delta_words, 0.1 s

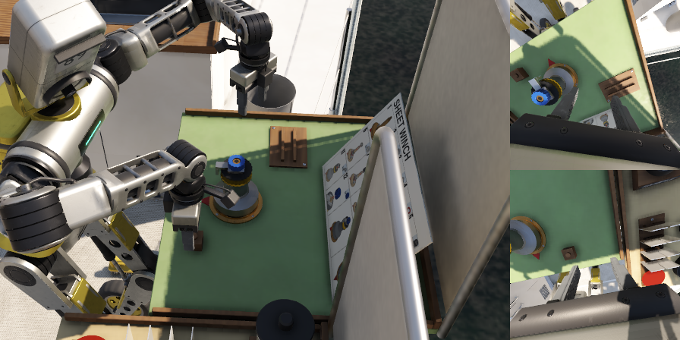R -97 1002 738, 0 100 0, -4 0 -100, 56. L 25 974 1098, 0 100 0, 66 0 75, 60. Base. Camera 1184, 2 74 67, 100 -3 0

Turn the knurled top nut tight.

done
